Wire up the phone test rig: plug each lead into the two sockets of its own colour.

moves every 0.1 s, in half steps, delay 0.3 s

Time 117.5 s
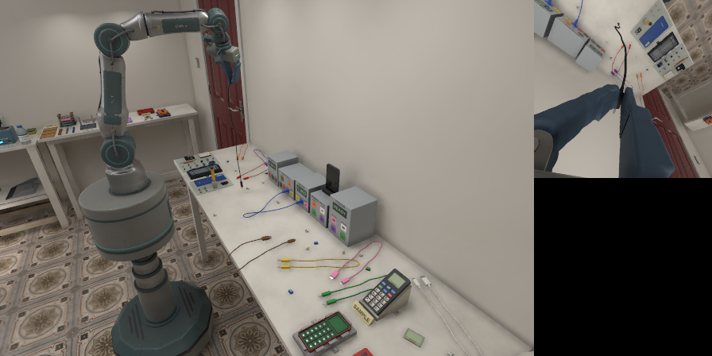C528 R464562593509593535418487556008e367510543

hold
hold
hold
hold
hold
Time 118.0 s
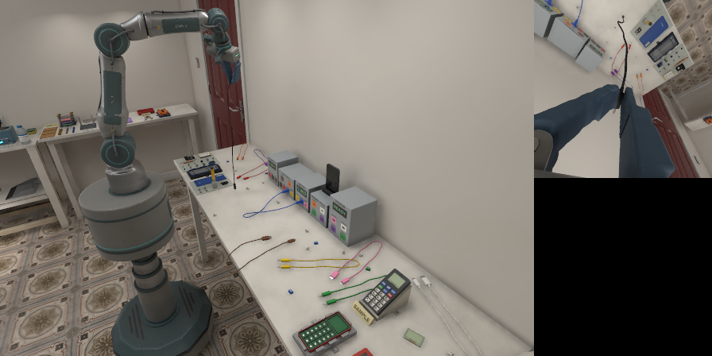C528 R464562593509593535418487556008e367510543

hold
hold
hold
hold
hold
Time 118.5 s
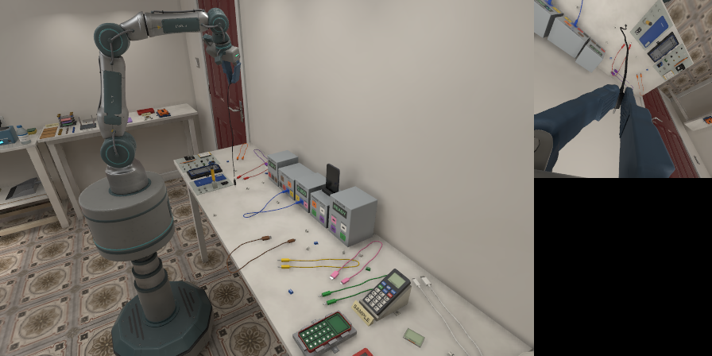C528 R464562593509593535418487556008e367510543

hold
hold
hold
hold
hold
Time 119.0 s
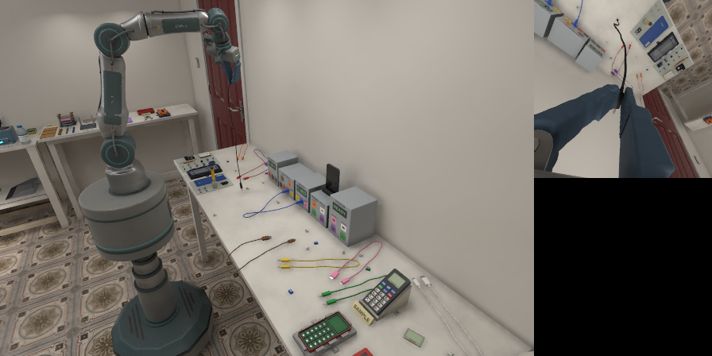C528 R464562593509593535418487556008e367510543

hold
hold
hold
hold
hold
